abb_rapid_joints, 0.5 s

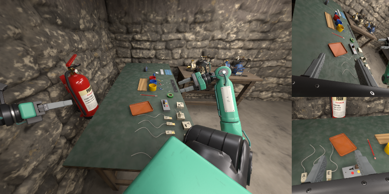R joints -24 45 78 114 -71 98 -47, 320 -592 256, 73 48 -48, 62 -77 17, 62. L joints 53 17 -32 107 -99 71 12, 577 -48 297, 14 -93 -35, -84 -30 46, 67. Torso joints 585. Camera 114 -64 570, 56 -57 -60, -72 -70 0
T_ROB_R: MoveAbsJ [-23.8,45.3,78.4,114.5,-70.8,97.5,-47.0], vmax, fine, tool0;
T_ROB_R: g_MoveTo 62.3;
T_ROB_L: MoveAbsJ [53.3,16.7,-32.0,107.5,-98.7,71.1,11.8], vmax, fine, tool0;
T_ROB_L: g_MoveTo 66.7;
Set_torso [584.6];

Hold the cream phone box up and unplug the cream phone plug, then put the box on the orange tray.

T_ROB_R: MoveAbsJ [-41.8,40.8,82.1,111.6,-72.4,99.1,-56.8], vmax, fine, tool0;
T_ROB_L: MoveAbsJ [55.3,9.7,-38.4,108.7,-114.2,72.8,43.6], vmax, fine, tool0;
T_ROB_L: g_MoveTo 52.7;
Set_torso [583.4];
